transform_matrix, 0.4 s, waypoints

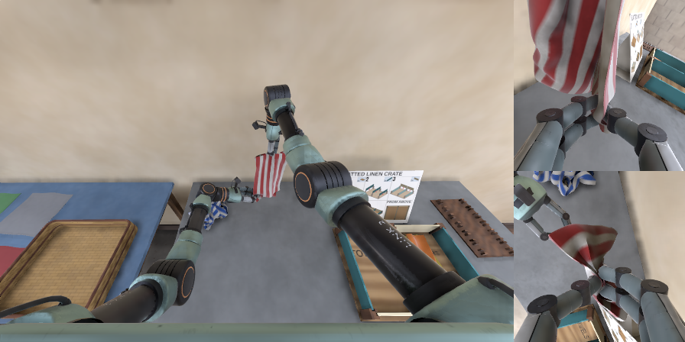R 666 -63 406, 0 0 -100, 96 -28 0, 0, tips 0 -6 143, 12 7 145, -12 7 145. L 587 5 209, 29 -84 -46, -86 -44 26, 0, tips 0 7 146, 12 -5 147, -12 -4 147. Base. Head 0 48. Camera 131 0 887, 67 0 -74, 0 -100 0
right matrix: 0.277 0.961 -0.003 0.666 0.961 -0.277 -0.003 -0.063 -0.004 -0.002 -1.000 0.406; gripper: 0.000; thumb: 0.000 -0.006 0.143; index: 0.012 0.007 0.145; middle: -0.012 0.007 0.145
left matrix: 0.421 -0.861 0.285 0.587 -0.324 -0.437 -0.839 0.005 0.847 0.261 -0.463 0.209; gripper: 0.000; thumb: 0.000 0.007 0.146; index: 0.012 -0.005 0.147; middle: -0.012 -0.004 0.147
base: 0.000 0.000 0.000
head: -0.001 0.838

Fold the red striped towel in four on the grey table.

right matrix: 0.184 0.983 0.002 0.667 0.983 -0.183 -0.003 -0.064 -0.003 0.002 -1.000 0.407; thumb: 0.000 0.016 0.129; index: 0.012 -0.012 0.135; middle: -0.012 -0.012 0.135
left matrix: 0.502 -0.838 0.213 0.553 -0.291 -0.395 -0.871 0.005 0.814 0.375 -0.442 0.223; thumb: 0.000 -0.024 0.126; index: 0.012 0.019 0.133; middle: -0.012 0.020 0.133
